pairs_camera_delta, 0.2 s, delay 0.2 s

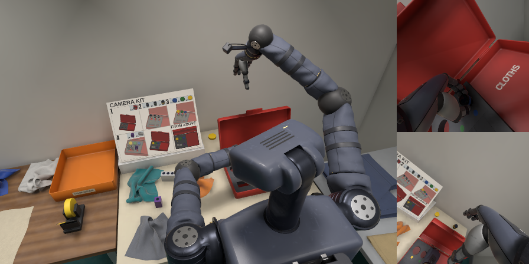R 167 -204 983, 7 76 64, -22 -62 75, 96, tips 15 -12 123, 21 106 124, 4 106 125, -13 107 122, -28 104 102. L 273 146 1241, 7 76 65, -6 65 -76, 20, tips 14 -27 124, 24 -63 125, 6 -63 125, -10 -43 56, -22 -42 51. Base. Camera 977, -7 -76 -64

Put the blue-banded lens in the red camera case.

R: position x=+0 y=+0 z=+0 | L: position x=+0 y=+3 z=+2 rotation rx=-0.6 ry=+0.2 rz=-0.1 grip=+7 thumb thumb_x=+0 thumb_y=+4 thumb_z=+0 index index_x=+0 index_y=-4 index_z=+0 middle middle_x=+0 middle_y=-5 middle_z=+0 ring ring_x=+0 ring_y=+0 ring_z=+0 little little_x=+0 little_y=+0 little_z=+0 | base forward=+0 left=+0 turn_left=+0.0
